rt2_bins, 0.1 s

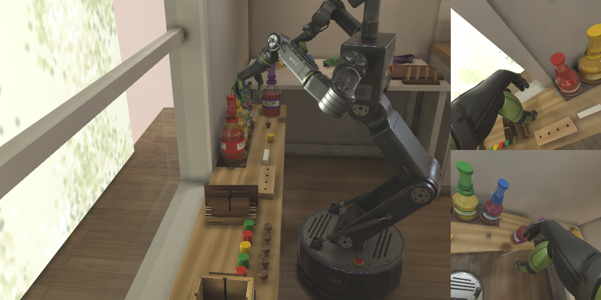R 350 -94 332, -2 1 -100, 98 -18 -2, 57, tips 15 11 125, 23 83 125, 6 83 126, -10 40 66, -22 40 59. L 343 451 331, 0 -1 -100, -94 -34 0, 55, tips 15 -12 124, 23 -82 126, 7 -82 126, -10 -40 66, -22 -39 59. Base. Camera -291 1777 825, 44 -79 -44, -88 -47 -4

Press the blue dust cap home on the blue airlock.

1 128 128 128 128 128 128 105 128 128 128 128 128 128 128 128 128 128 128 128 128 128 128 128 128 128 128 128 128 108 128 128 128 128 128 128 128 128 128 128 128 128 128 128 128 128 128 128
